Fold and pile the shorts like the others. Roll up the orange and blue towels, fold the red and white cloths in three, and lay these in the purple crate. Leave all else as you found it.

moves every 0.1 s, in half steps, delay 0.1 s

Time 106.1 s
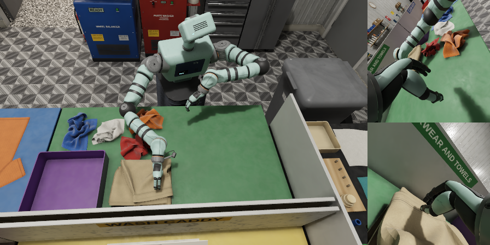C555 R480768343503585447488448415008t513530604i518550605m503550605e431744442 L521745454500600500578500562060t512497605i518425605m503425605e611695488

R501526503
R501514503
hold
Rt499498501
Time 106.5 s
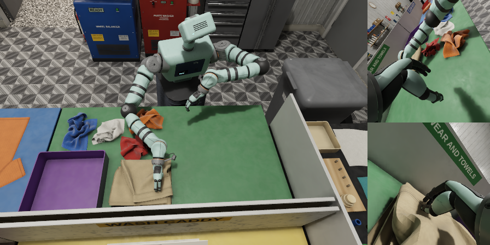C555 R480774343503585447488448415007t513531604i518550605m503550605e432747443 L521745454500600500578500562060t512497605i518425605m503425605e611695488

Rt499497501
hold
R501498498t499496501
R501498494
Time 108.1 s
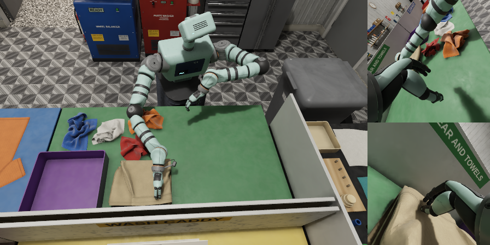C555 R481774333504585447488448415008t512529605i518550605m503550605e441744439 L522745454500600500578500562060t512497605i518425605m503425605e611696488

R501504487t501497500
R501504489
Rt502497500
R499502497t502497501
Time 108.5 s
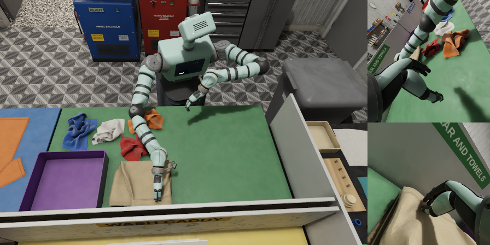C555 R481774331503585447489448415008t512529604i518550605m503550605e444743438 L522745454500600500578500562060t512497605i518425605m503425605e611696488

hold
Rt501501500i500498499m500499499
Rt501506498i500495498m500497499
Rt500498500i500501500m500501500
Rt500501500i500499500m500499500
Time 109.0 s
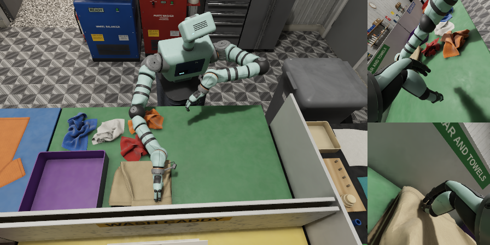C555 R481775330503585447489448415002t513533603i518547604m503548605e444743438 L522745454500600500578500562060t512497605i518425605m503425605e611696488

Rt501504499i500497499m500498499
Rt501510497i499493498m500496499
R501490503m500497499
R501476503t501505499
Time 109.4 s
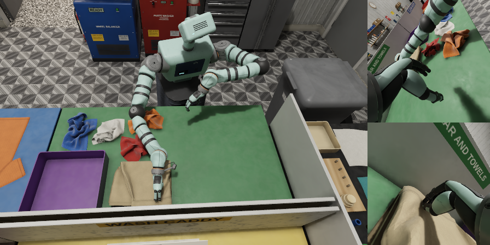C555 R481775330503585447489448415000t513537602i517545604m503546604e444743438 L522745454500600500578500562060t512497605i518425605m503425605e611695488

R501462503t501501500i500498499e498480495
R500458504t500499501i500499500m500500501
R499460506501494503500t500498501m500501501
R498462508501486507500t500495501i500503501m500504501
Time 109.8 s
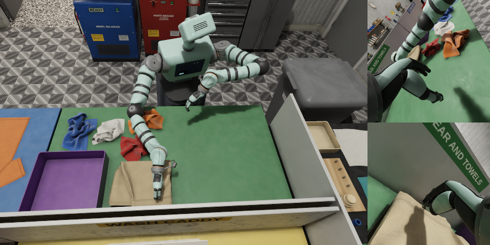C555 R481768330504585447489448415000t513536603i517546604m503546604e442740437 L521745453500600500578500562060t512497605i518425605m503425605e611695488

R499462513501480512500t500490502i500507501m500507501
R498462519503478512500t500487502i501511501m500510501
R497464525505478513500t500493501i501506500m500505500
R495466529504476515500t500491500i500508500m500507500
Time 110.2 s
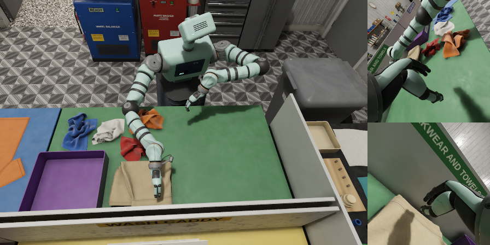C555 R480761333504586449506449414016t513526605i518554605m503554605e436735437 L521745453500600500578500562060t512497605i518425605m503425605e611695488

R495470533504474515500t500497500i500503500m500503500
R495476535505474513500t500492500i500507500m500508500
R495484533505474513500t500497500i500503500m500503500
R496490531505472513500t500492500i500507500m500507500
